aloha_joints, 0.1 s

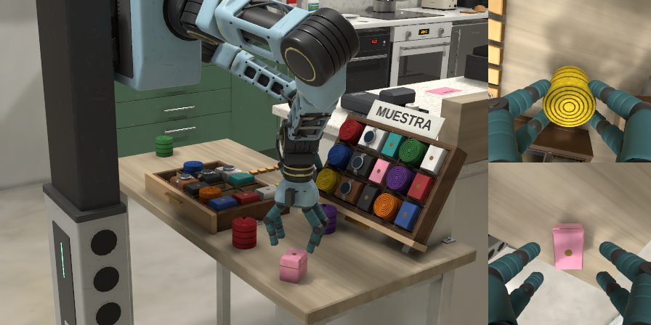R joints 64 88 -122 132 -138 52 -60, 217 -319 86, -1 0 -100, 53 -85 0, 60, tips 19 -38 131, 19 38 131, -19 38 131, -19 -38 131. L joints 63 3 -101 52 -105 65 -20, 495 15 56, 0 0 -100, 28 -96 0, 36, tips 19 26 130, 19 -26 131, -19 -27 131, -19 26 131. Torso joints 812. Base. Camera -554 -1282 662, 53 79 -32, 83 -55 1
[1.108, 0.050, -1.757, 0.899, -1.828, 1.132, -0.341, 0.32, 0.019, 0.026, 0.130, 0.019, -0.026, 0.131, -0.019, -0.027, 0.131, -0.019, 0.026, 0.131, 1.119, 1.531, -2.136, 2.307, -2.403, 0.907, -1.041, 0.54, 0.019, -0.038, 0.131, 0.019, 0.038, 0.131, -0.019, 0.038, 0.131, -0.019, -0.038, 0.131, 0.812, 0.000, 0.000, 0.000]

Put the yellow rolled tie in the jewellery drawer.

[1.149, 0.101, -1.751, 1.008, -1.827, 1.169, -0.293, 0.19, 0.019, 0.007, 0.124, 0.019, 0.004, 0.118, -0.019, 0.004, 0.118, -0.019, -0.004, 0.118, 1.119, 1.531, -2.136, 2.308, -2.404, 0.907, -1.040, 0.54, 0.019, -0.037, 0.131, 0.019, 0.038, 0.131, -0.019, 0.038, 0.131, -0.019, -0.037, 0.131, 0.812, 0.000, 0.000, 0.000]
